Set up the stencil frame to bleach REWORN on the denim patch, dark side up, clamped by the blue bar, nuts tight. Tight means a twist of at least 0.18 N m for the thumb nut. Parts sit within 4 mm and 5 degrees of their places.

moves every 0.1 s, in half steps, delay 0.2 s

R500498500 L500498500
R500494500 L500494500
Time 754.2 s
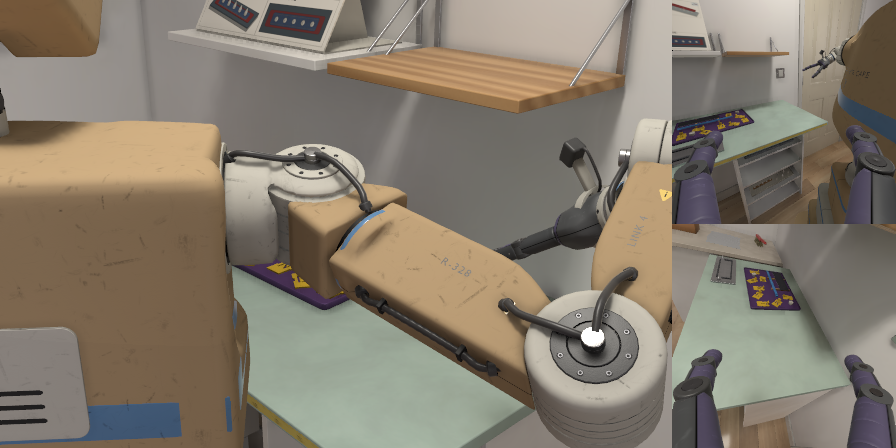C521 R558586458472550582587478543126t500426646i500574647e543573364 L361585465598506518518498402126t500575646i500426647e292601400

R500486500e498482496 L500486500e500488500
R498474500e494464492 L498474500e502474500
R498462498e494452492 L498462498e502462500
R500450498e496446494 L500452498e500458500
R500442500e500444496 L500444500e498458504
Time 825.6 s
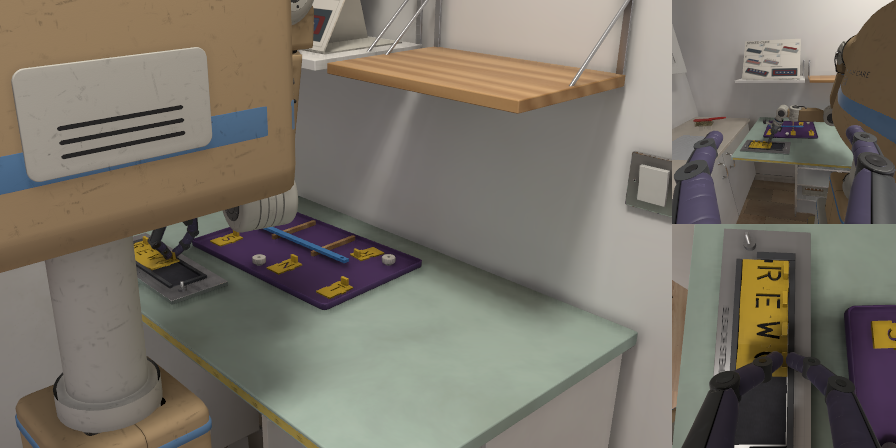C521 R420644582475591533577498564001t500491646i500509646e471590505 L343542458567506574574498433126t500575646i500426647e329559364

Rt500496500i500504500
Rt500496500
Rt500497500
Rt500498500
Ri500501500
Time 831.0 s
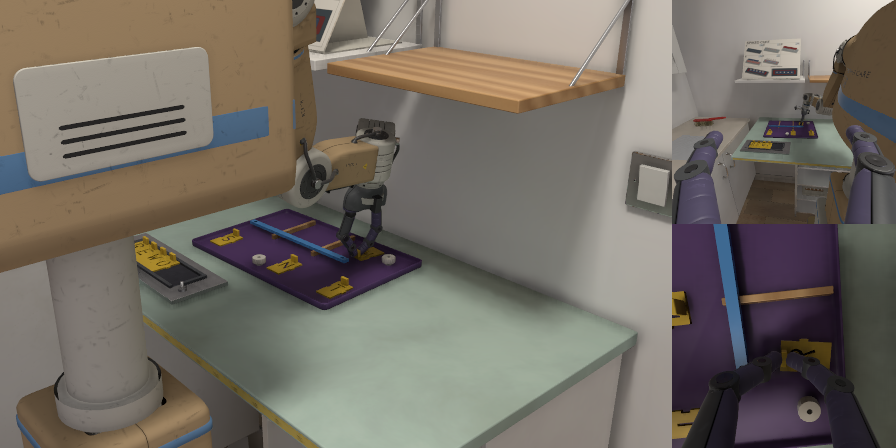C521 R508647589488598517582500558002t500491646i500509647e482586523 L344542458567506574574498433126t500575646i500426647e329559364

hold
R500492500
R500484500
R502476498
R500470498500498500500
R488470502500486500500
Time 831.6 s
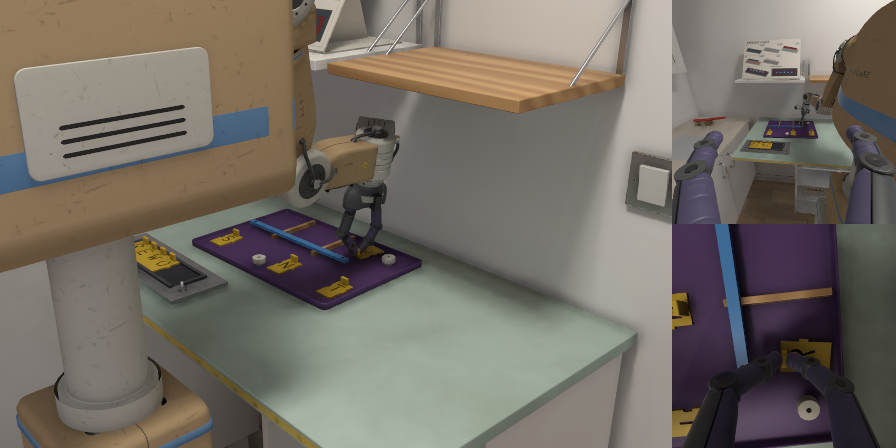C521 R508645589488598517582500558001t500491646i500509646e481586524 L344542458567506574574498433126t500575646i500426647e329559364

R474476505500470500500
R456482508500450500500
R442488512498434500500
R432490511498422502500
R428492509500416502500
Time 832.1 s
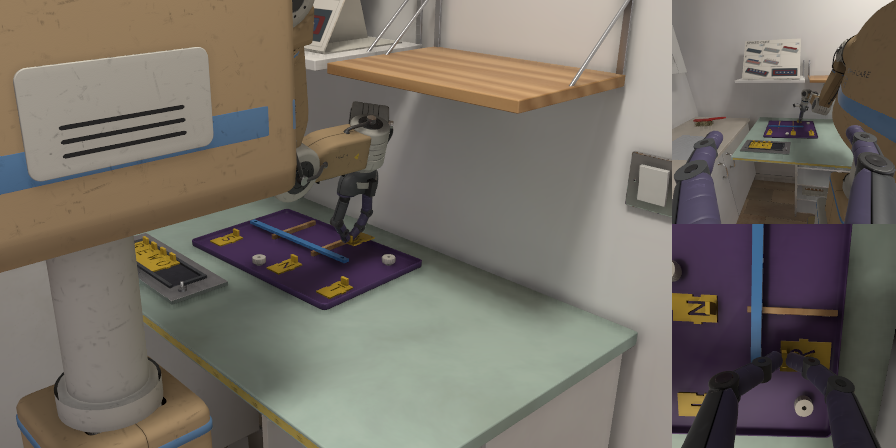C521 R503639590485598515568499573001t500491646i500509646e477585528 L344542458567506574574498433126t500575646i500426647e329559364

R428492507500418502500
R426494503500416502500e485482531
R428494499500418502500e487480532
R428496497500416500500e485482527
R426496495498416500500e483484521
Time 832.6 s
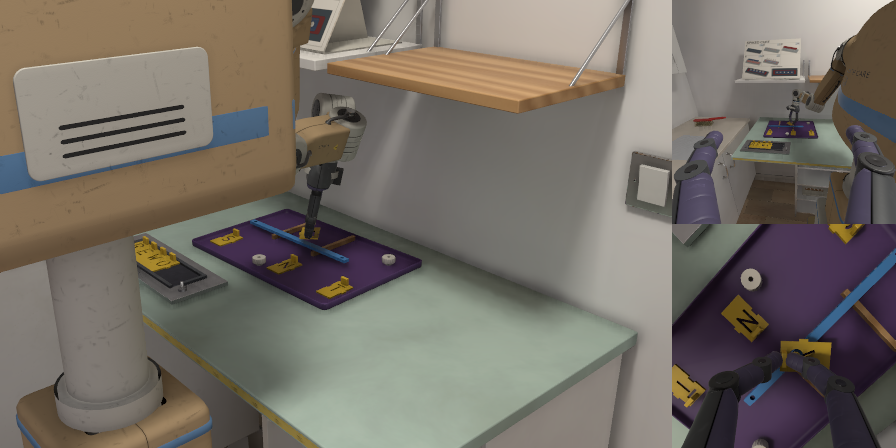C521 R481638592480598499492500600001t500491646i500509646e471580536 L344542458567506574574498433126t500575646i500426647e329559364

R426496491498416502500e479488513
R428496487500418502500
R427498483500416502500
R429498481500418502500e474492505
R427498479498416502500e472494499
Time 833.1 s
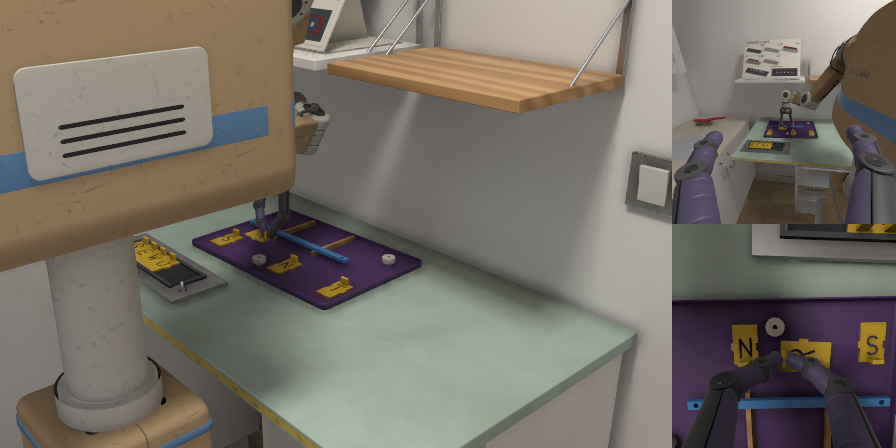C521 R461637590487598485425500566001t500491646i500509646e466576540 L344542458567506574574498433126t500575646i500426647e329559364

R425498475498416502500
R429498471500416502500
R429500467500414502500e470496493
R429502465500416500500e472498489
R435504466500426500500
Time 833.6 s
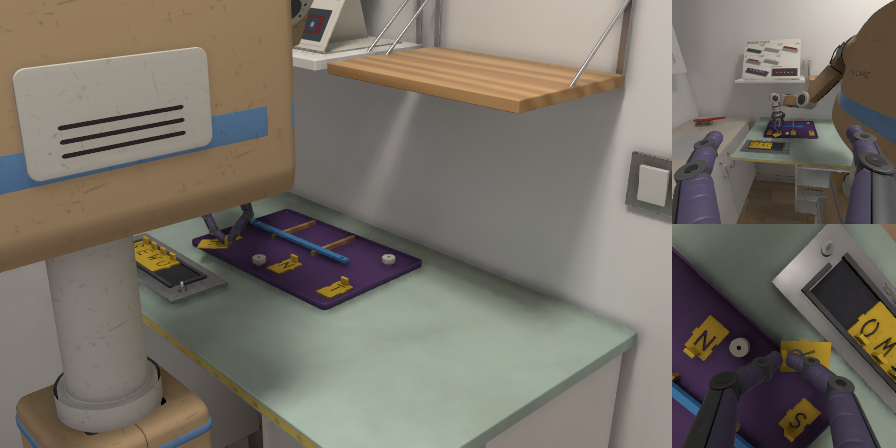C521 R444637584500598479400500502001t500491646i500509646e459575540 L343542458567506574574498433126t500575646i500426647e329559364

R443506466500432502500
R459512474500450502500e490500496
R475516481500466502500
R490510490500484502500
hold
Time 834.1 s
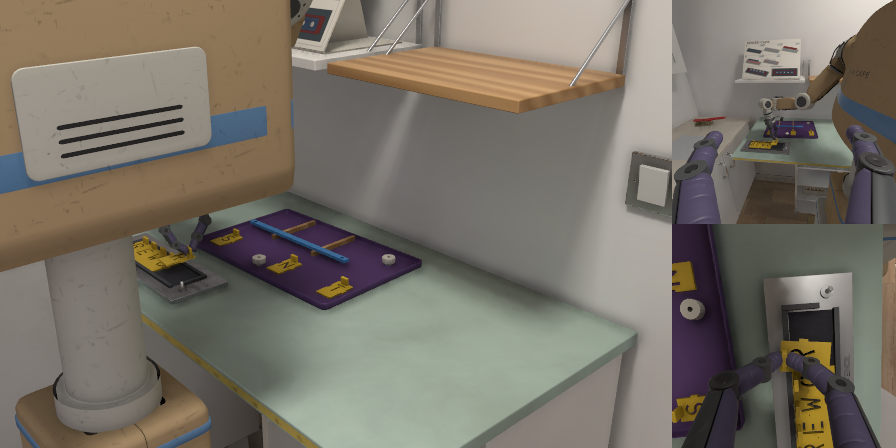C521 R427640576514598484421501439001t500491646i500509646e454575537 L343542458567506574574498433126t500575646i500426647e329559364

R502498500500500502500
hold
hold
R502502498500500492500
R500506498503500484500
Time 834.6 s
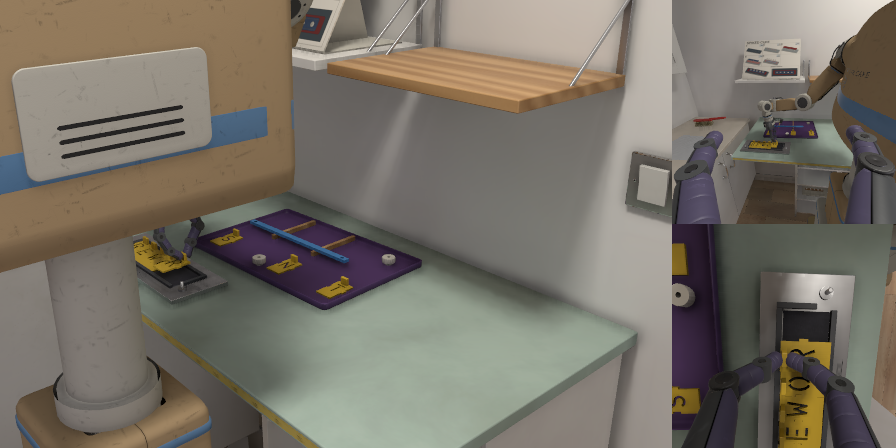C521 R426641575513598484424500435001t500491646i500509646e454575537 L343542458567506574574498433126t500575646i500426647e329559364

R500504500503500484500
R500502500502502492500
hold
R502498498500500500500
hold
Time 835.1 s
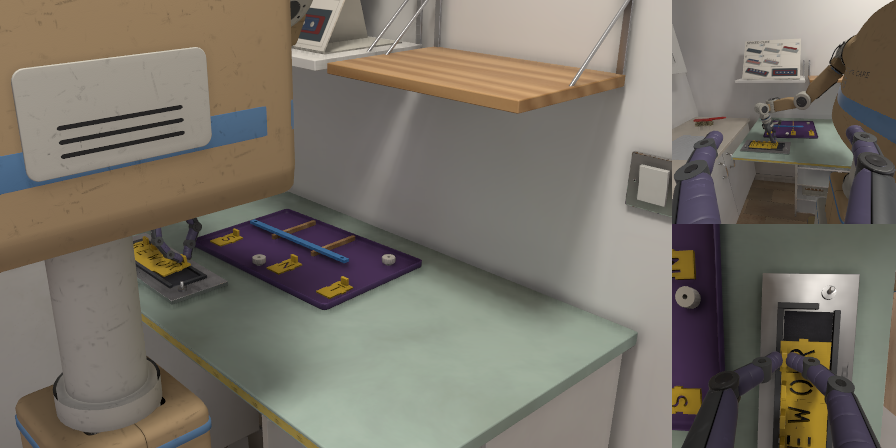C521 R426643575523596486424509436001t500491646i500509646e453573540 L343542458567506574574498433126t500575646i500426647e329559364

hold
R500498498
R500500498496500502500
R502502500490500504500
R504504502486500505500
R504502504488500506500
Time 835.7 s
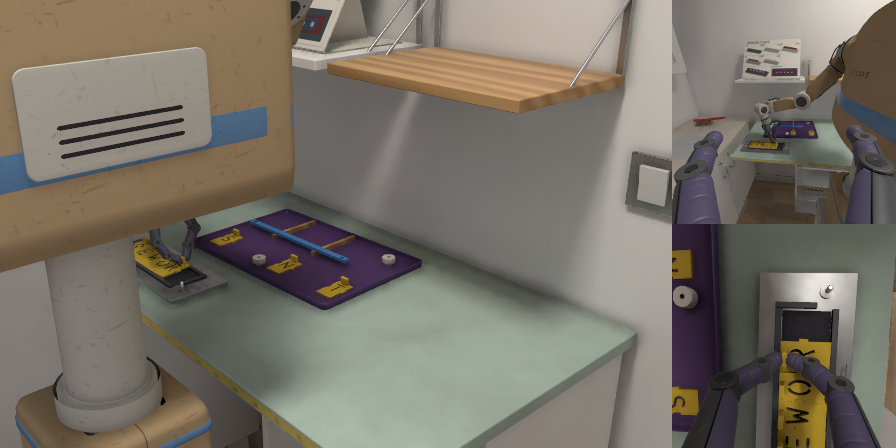C521 R425643575523596484424507435001t500491646i500509646e453572540 L343542458567506574574498433126t500575646i500426647e329559364

R506500502492502504500
R504498502496502502500
R502498502
R500498504
R498496504
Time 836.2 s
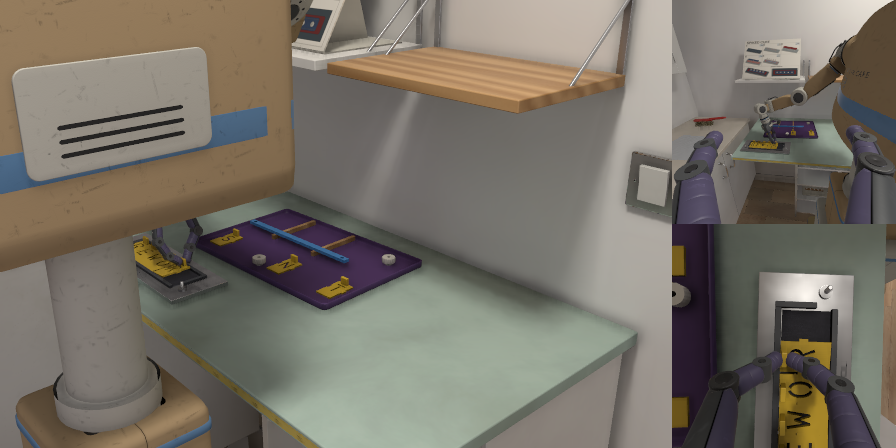C521 R425644576519595475424499436001t500491646i500509646e453567546 L343542458567506574574498433126t500575646i500426647e329559364

R500496502
hold
hold
hold
hold
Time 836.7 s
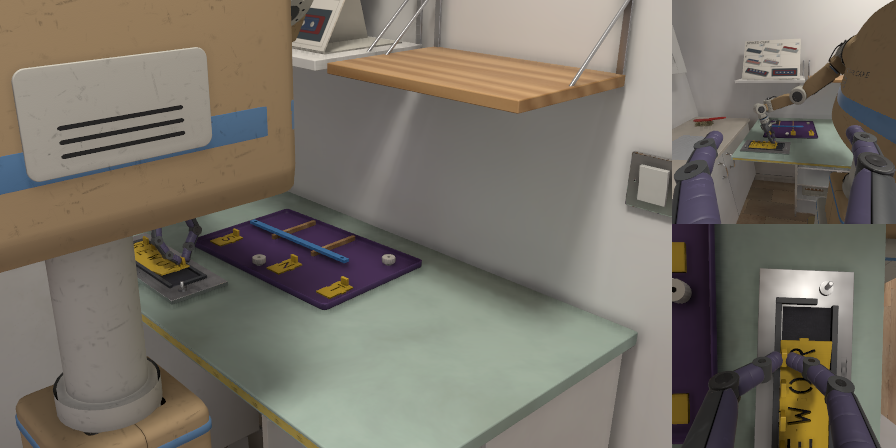C521 R425644577520595475424499436001t500491646i500509646e452566547 L343542458567506574574498433126t500575646i500426647e329559364

hold
hold
R504498494
R508498490
R508500492
hold
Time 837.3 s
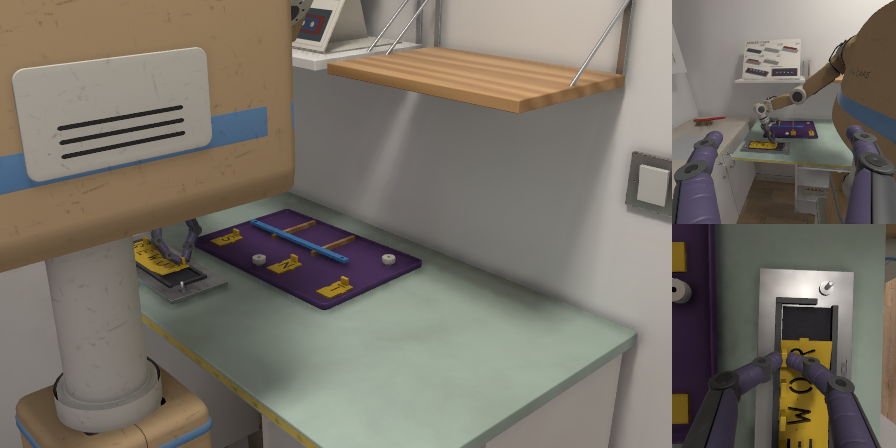C521 R425644576519595475424499436001t500491646i500509646e453567546 L343542458567506574574498433126t500575646i500426647e329559364

hold
hold
R502498500
R500496504
R498496504
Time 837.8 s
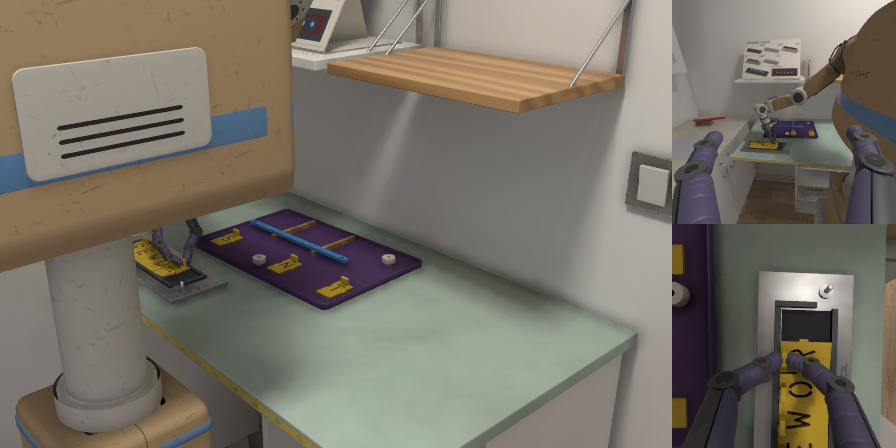C521 R425645576519595475424499436001t500491646i500509646e453568546 L343542458567506574574498433126t500575646i500426647e329559364

R500496504
hold
hold
hold
Rt500506498i500490496
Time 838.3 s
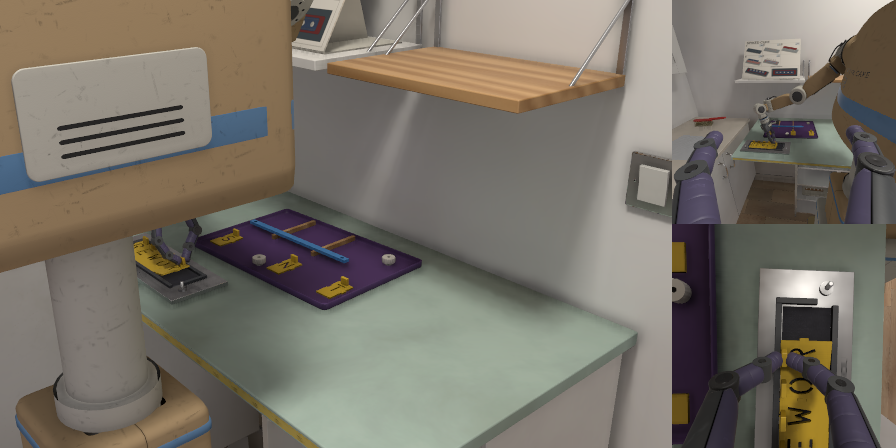C521 R425644577520595475424499436001t500491646i500509646e452566547 L343542458567506574574498433126t500575646i500426647e329559364

R502498498t500502499i500497499
Rt500499500i500501500
Rt500497500i500503500
Rt500496500i500504500
hold
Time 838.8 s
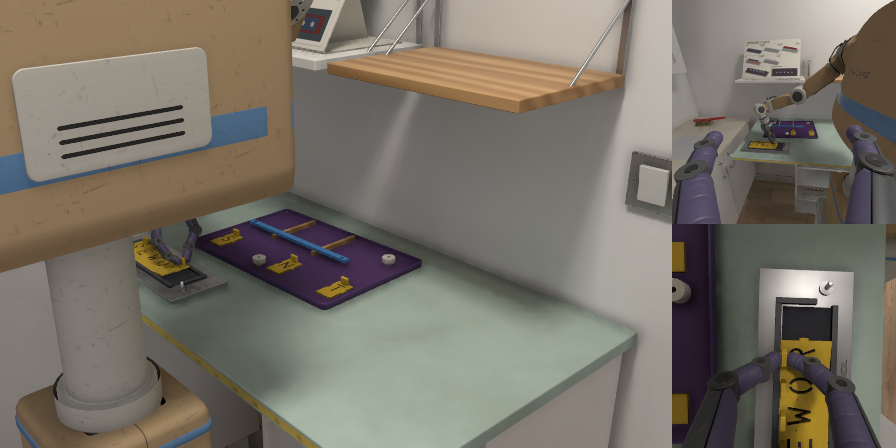C521 R425644577519595475423499436005t500489646i500511647e452566546 L343542458567506574574498433126t500575646i500426647e329559364

hold
Rt500499500
Rt500499500i500501500
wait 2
R502490498
R502482498
R504474498
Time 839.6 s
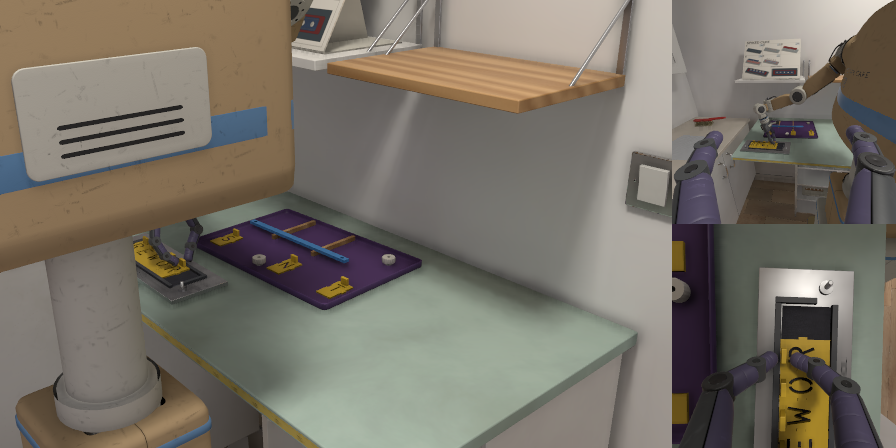C521 R425644577520595475424499436012t500485646i500514647e452567546 L343542458567506574574498433126t500575646i500426647e329559364

R506470498t500498500i500502500
R512474498504512500500
R520480499510528500500t500498500i500502500
R532488501516546503500
R542492502518562503500
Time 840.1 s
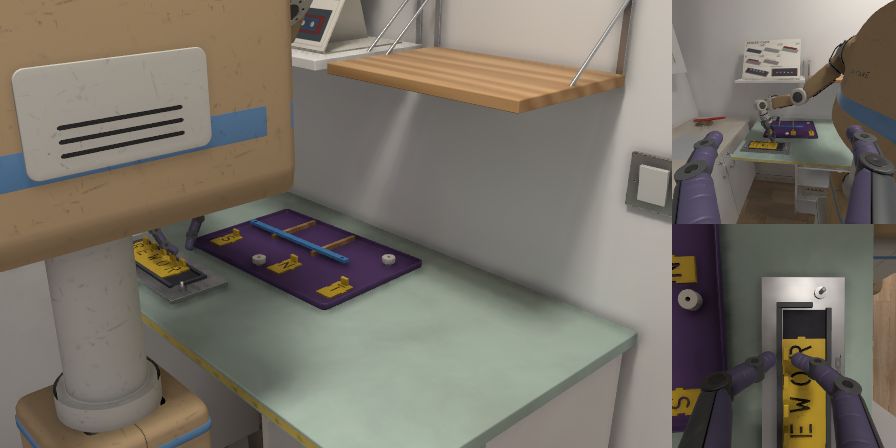C521 R426638577517596478418501443016t500483646i500516647e452570542 L343542458567506574574498433126t500575646i500426647e329559364

R552494502520574505500
R554494500520578507500e513542432
R554494502518578507500
R552496504516578509500
R552498504514580509500
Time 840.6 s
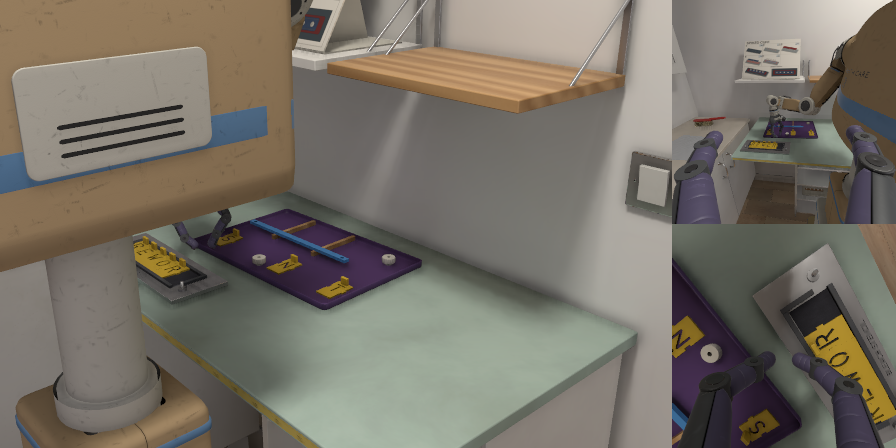C521 R437637578501599488400501497017t500483646i500516647e454579529 L343542458567506574574498433126t500575646i500426647e329559364

R552498504510580510500
R550498504508580512500
R552498504508580512500
R550498502504578512500
R552498504502580512500
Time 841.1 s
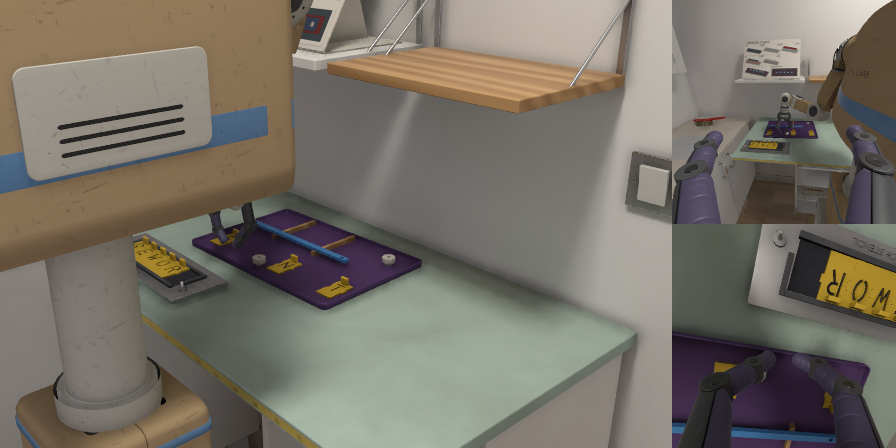C521 R451637580487599503430488570017t500483646i500516647e457585515 L343542458567506574574498433126t500575646i500426647e329559364

R550498504500578512500
R552500504498580512500
R552500504496580512500
R552500506494580512500
R548500506492578510500
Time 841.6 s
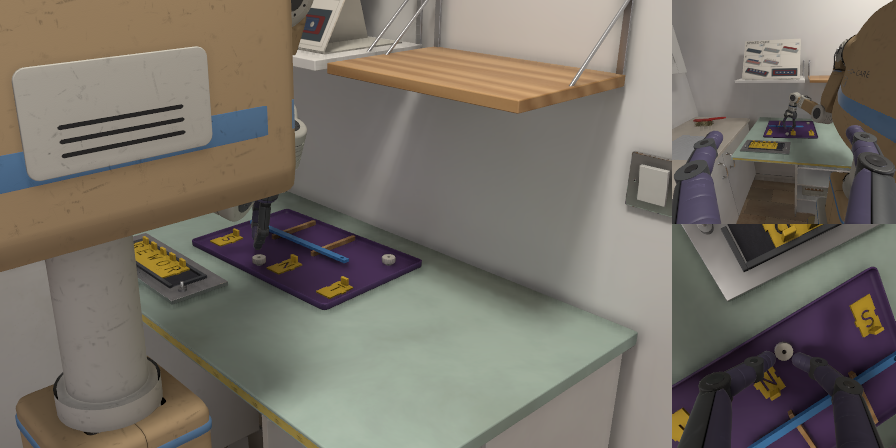C521 R462637581481597513489485598017t500483646i500516647e458587511 L343542458567506574574498433126t500575646i500426647e329559364

R548502504488578508500
R548504504488574506500
R542506506490564506500
R532508503492548504500
R522512501492534502500
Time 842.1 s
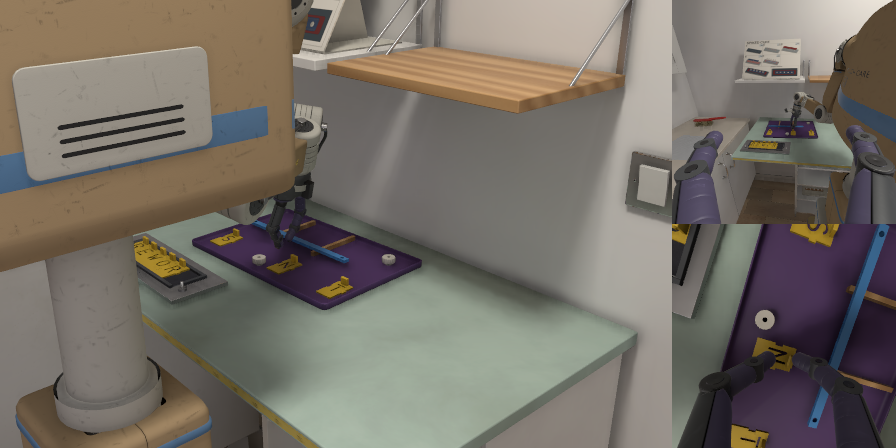C521 R474638582484597516556496583017t500483646i500516647e462588510 L343542458567506574574498433126t500575646i500426647e329559364

R512510500496516500500
hold
hold
R502498498500500500500
hold
R500506500
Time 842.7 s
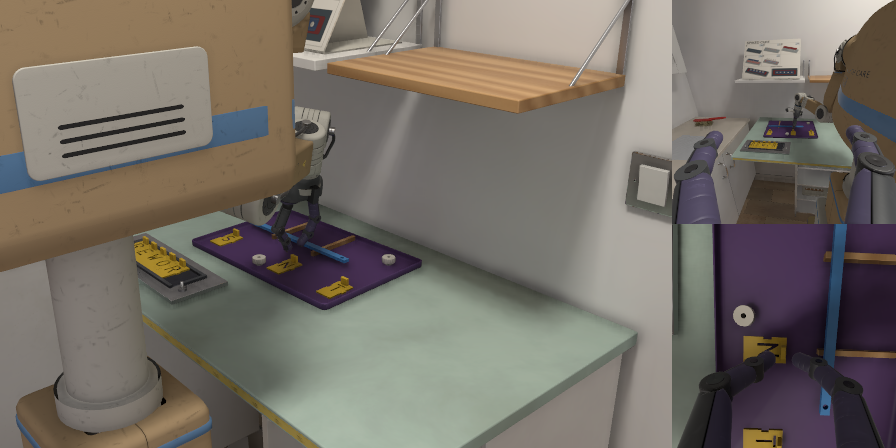C521 R478640583486598515572500569017t500483646i500516647e466588511 L343542458567506574574498433126t500575646i500426647e329559364

R500516500
R502524500
R502526498
R500518498
R500510500
R502504500
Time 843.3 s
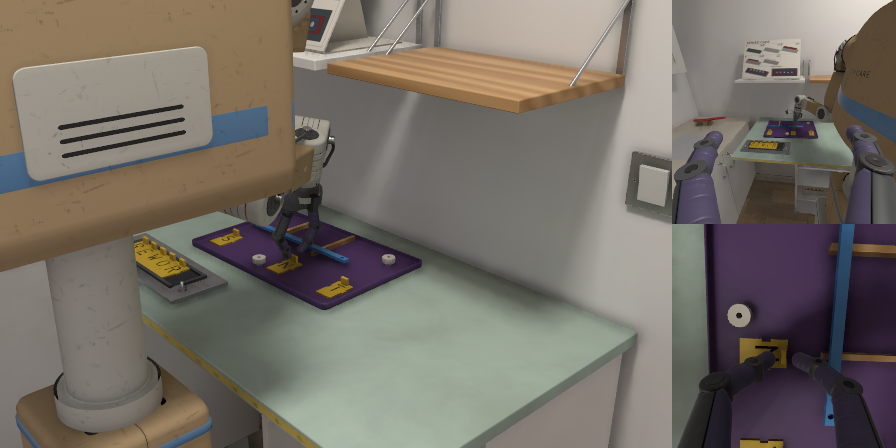C521 R478646583486598515572500569017t500483646i500516647e467589510 L344542458567506574574498433126t500575646i500426647e329559364

hold
hold
Rt500505500i500495500
hold
Rt500505500i500495500
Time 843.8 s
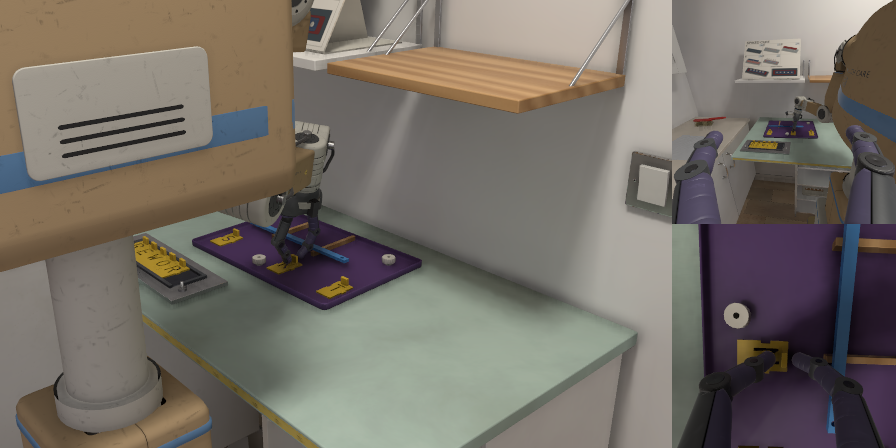C521 R478647583486598515572500569017t500483646i500516647e467589510 L343542458567506574574498433126t500575646i500426647e329559364

Rt500505500i500494500
Rt500505500i500494500
Rt500505500i500494500
Rt500502499i500495498
Rt500505497i500491495
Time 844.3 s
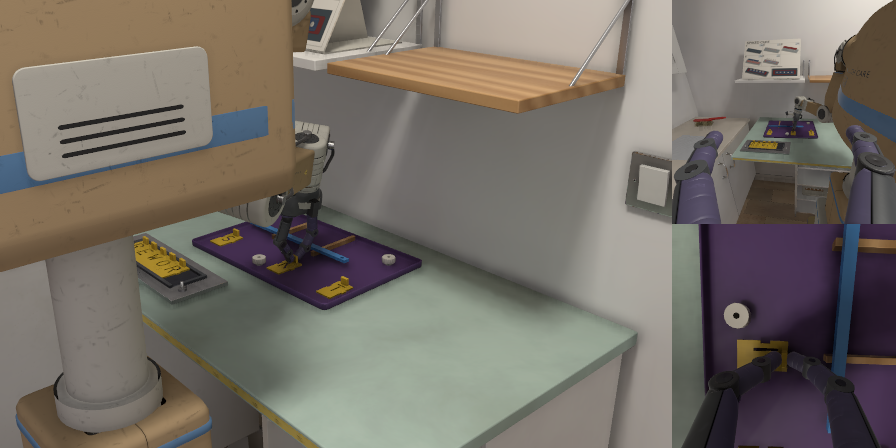C521 R478647583486598515572500569003t500490647i500510648e467589510 L343542458567506574574498433126t500575646i500426647e329559364

Rt500509495i500486492
Ri500487494
Ri500487494
Rt500509496
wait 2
R502492500
R502484498
R502476498
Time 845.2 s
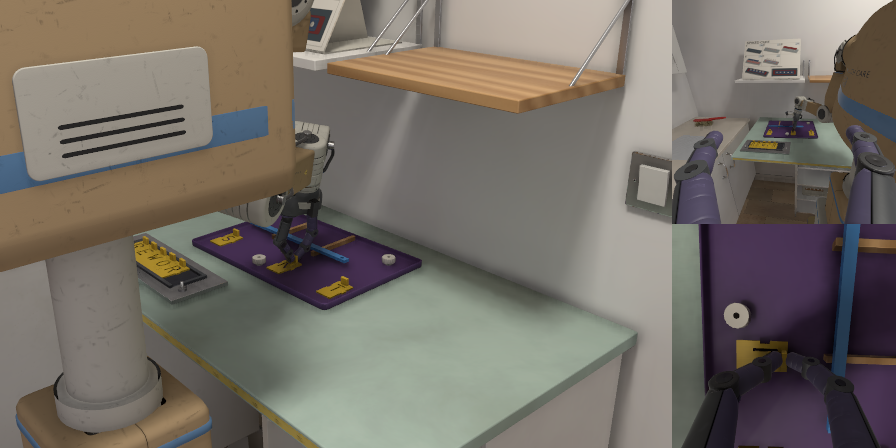C521 R478647583486598515572500569001t500491646i500508646e467589510 L344542458567506574574498433126t500575646i500426647e329559364

R500470498
R488468496
R472472491
R449480482500502500500e483502477
R425486473
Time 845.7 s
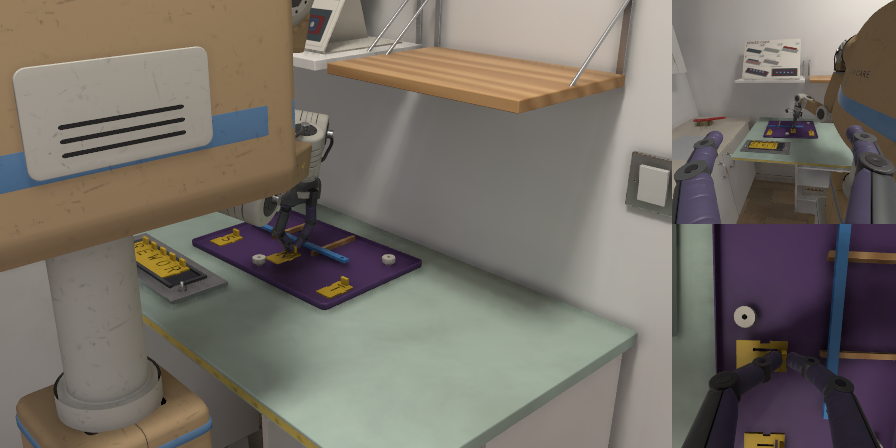C521 R477641583486598515572500569001t500491646i500508646e465589510 L344542458567506574574498433126t500575646i500426647e329559364

R411490467500502500500
R405494466500504502500
R403496466500504502500
R405500468
R415504471500502502500
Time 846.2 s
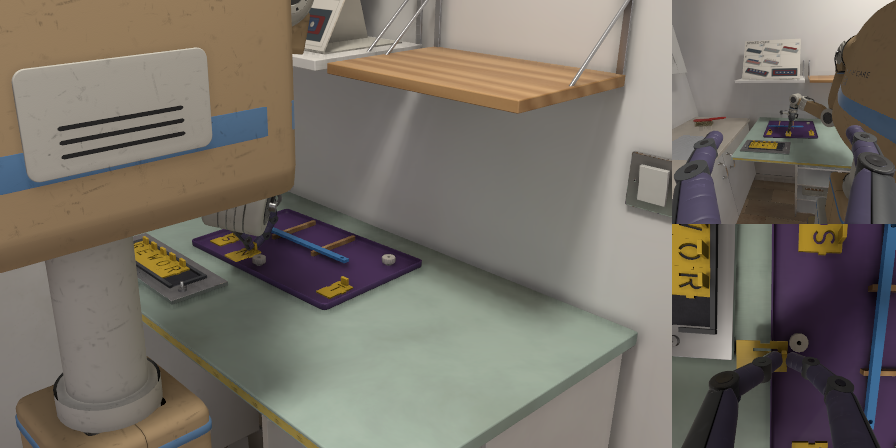C521 R454637575487598516574499567001t500491646i500508646e466590499 L343542458567506574574498433126t500575646i500426647e329559364

R423508473
R443516480498502502500
R468522489
R486516495
R498504498
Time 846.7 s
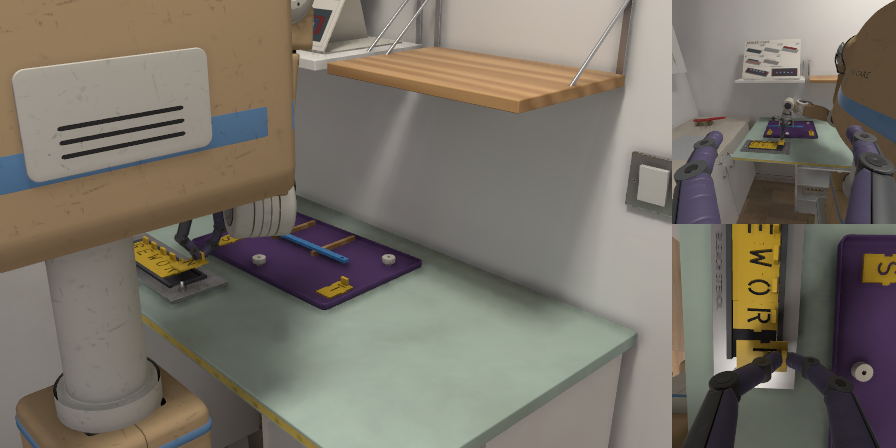C521 R435639568488598516575499566001t500491646i500508646e472591499 L343542458567506574574498433126t500575646i500426647e329559364

hold
hold
hold
hold
R504498502
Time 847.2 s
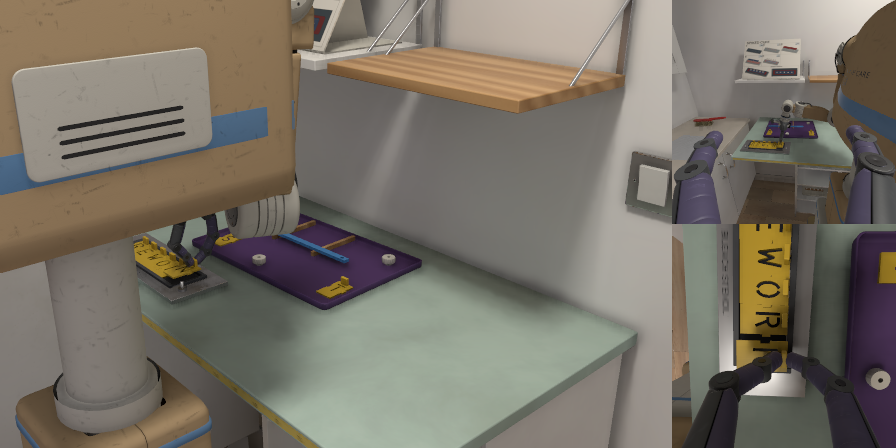C521 R433641568487598515575500566001t500491646i500508646e472591499 L343542458567506574574498433126t500575646i500426647e329559364

hold
hold
R502498500
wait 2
R500502500506502494500
R498506498511502486500
R498508496509500486500
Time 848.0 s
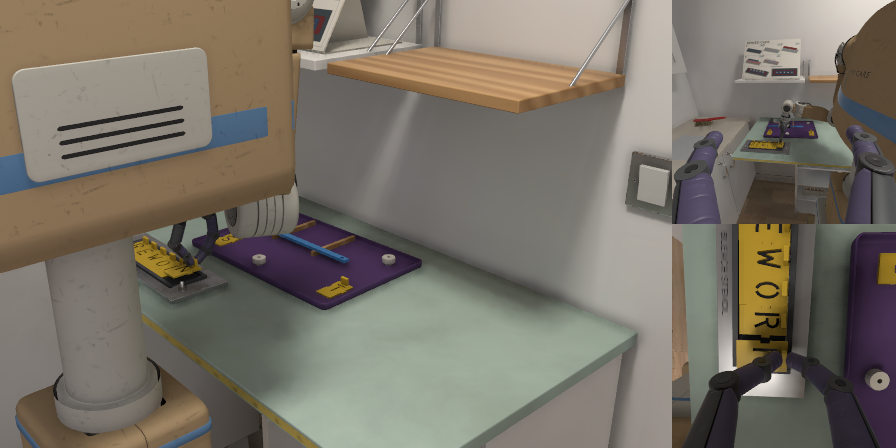C521 R433641568487598516576499565001t500491646i500508646e474591501 L343542458567506574574498433126t500575646i500426647e329559364

R500506498504500492500
R500502498502500496500
hold
hold
R502496500500500502500
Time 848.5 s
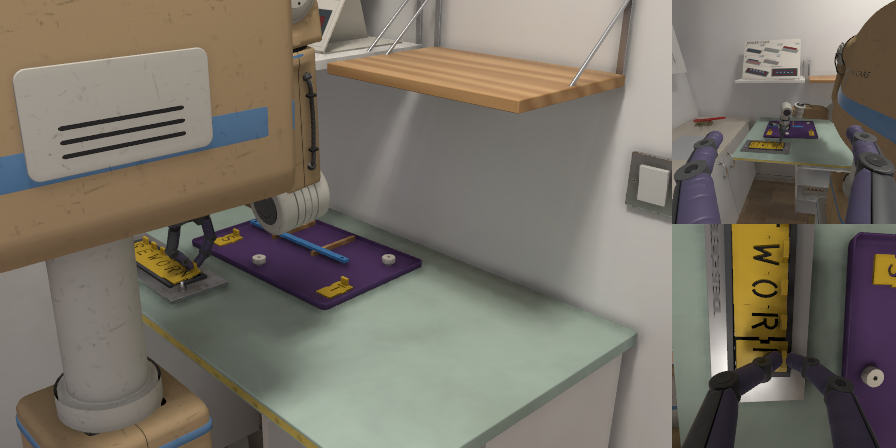C521 R432643568496598522576489565001t500491646i500508646e482590506 L343542458567506574574498433126t500575646i500426647e329559364

hold
hold
R502500498498500500500
R500500498496500502500
R502500502490500504500
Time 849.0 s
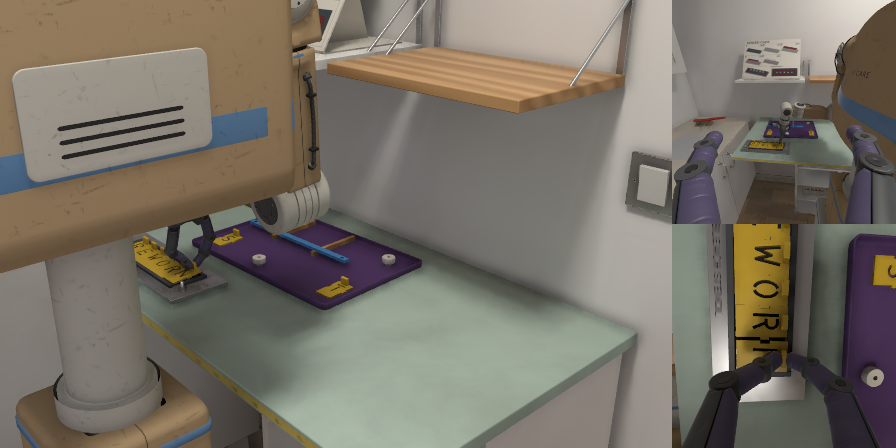C521 R432643568496598522576489565001t500491646i500508646e482590506 L343542458567506574574498433126t500575646i500426647e329559364

R502502504486502503500
R504504504486502503500
R504502502490500502500
R504500502494500502500
hold
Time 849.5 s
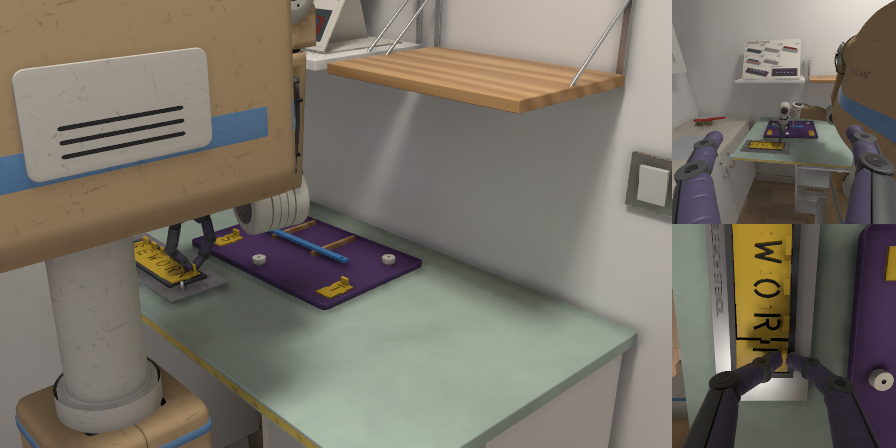C521 R432644568494599513576497565001t500491646i500508646e474590505 L343542458567506574574498433126t500575646i500426647e329559364

R502498502
R500498502
hold
hold
hold
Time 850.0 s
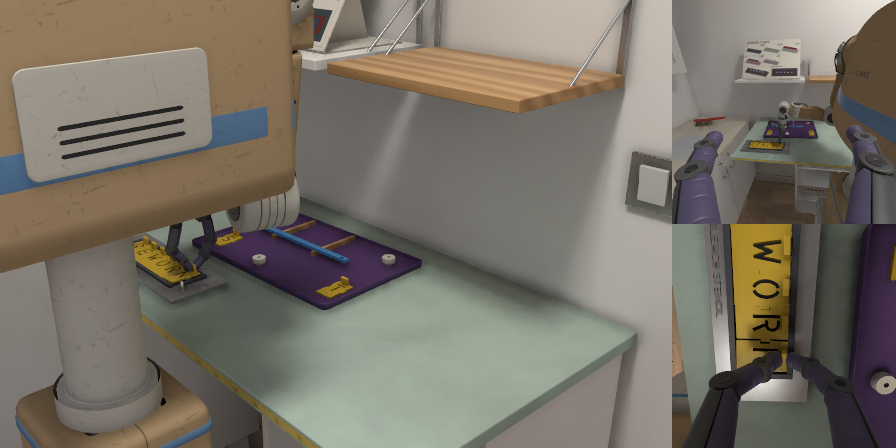C521 R431644568493599510576499565001t500491646i500508646e472590505 L343542458567506574574498433126t500575646i500426647e329559364

hold
hold
R504498498
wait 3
Rt500505498i500493497
Rt500501500i500499500
Rt500498500i500502500
Rt500496500i500504500
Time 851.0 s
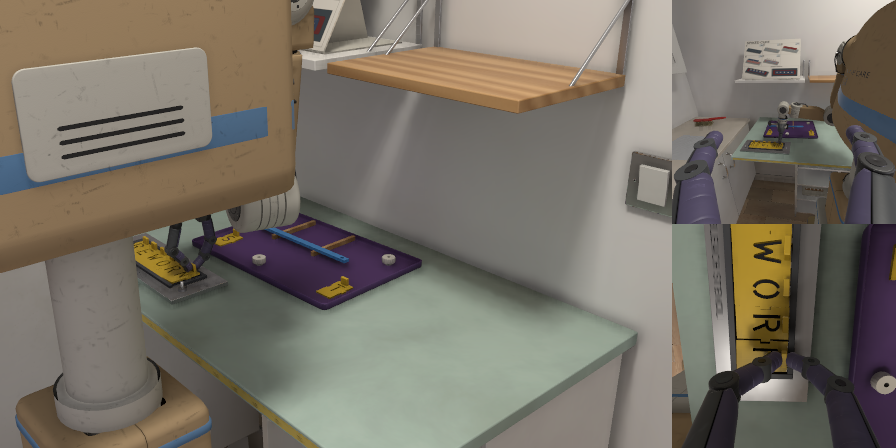C521 R432644568493599510576499565002t500491646i500509647e472590505 L343542458567506574574498433126t500575646i500426647e329559364

Rt500496499i500504499
Rt500497500
Ri500502500
hold
hold
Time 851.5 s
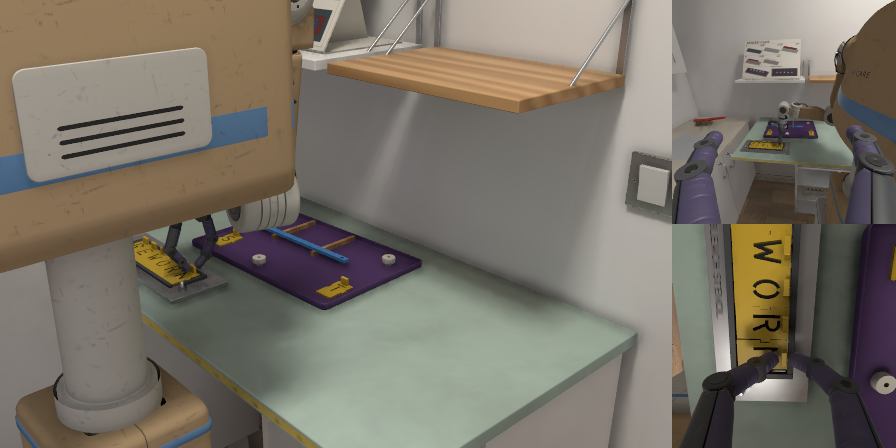C521 R432644568493599510576499565012t500486646i500514646e472590505 L343542458567506574574498433126t500575646i500426647e329559364

hold
R504492498
R504484498
R502476500
R504472502t500494500i500506500
R520474513506500500500
R537480525512500502500
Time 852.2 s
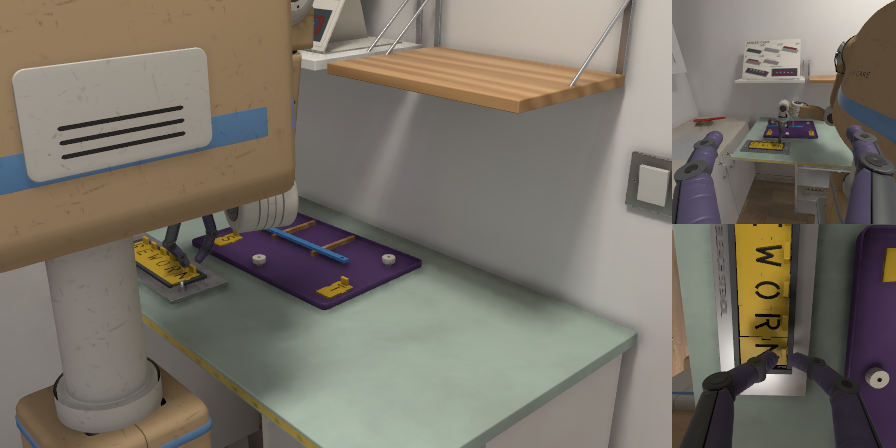C521 R432641568493599510576499565012t500485646i500514647e471590505 L343542458567506574574498433126t500575646i500426647e329559364

R562486542518498505500t500499500i500502500
R584490559522498507500
R599494570520498507500
R601496576516496507500
R603500578510496506500
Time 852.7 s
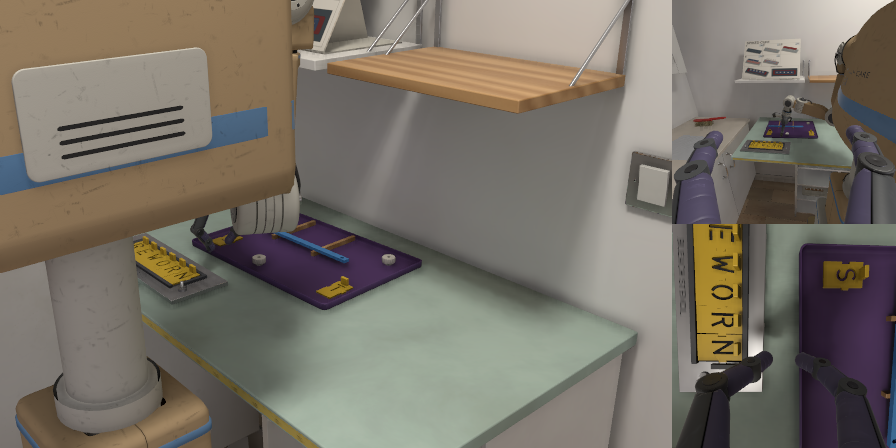C521 R446637579489597523576493565023t500480646i500520647e473591502 L344542458567506574574498433126t500575646i500426647e329559364

R601502574504496508500
R595502570498496508500
R584504561494494506500
R564510546494496504500
R543514530496498502500e542486548
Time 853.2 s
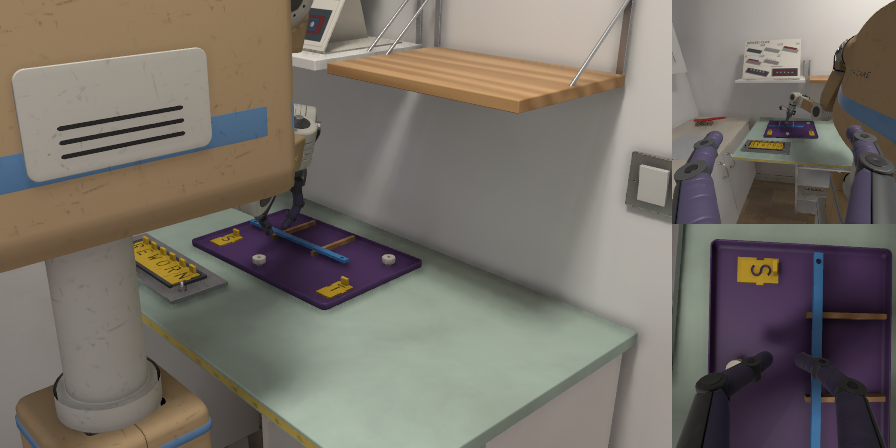C521 R471638598480595526573497568023t500480646i500520647e464587517 L343542458567506574574498433126t500575646i500426647e329559364

R521508515e529492525
R510500504500500500500e512498508
R502498498500500500500
R500498498
hold
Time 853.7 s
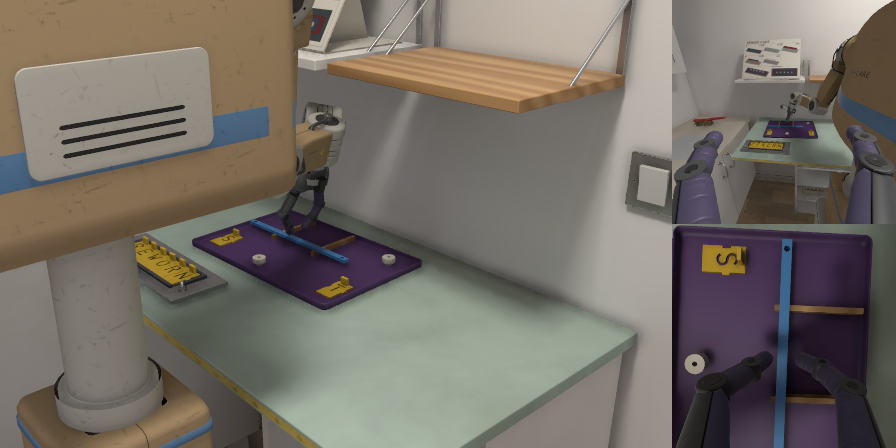C521 R479640604478595523572500569023t500480646i500520647e471584528 L344542458567506574574498433126t500575646i500426647e329559364

R500506500
R500516498
R500522498
R498524500
R498518500
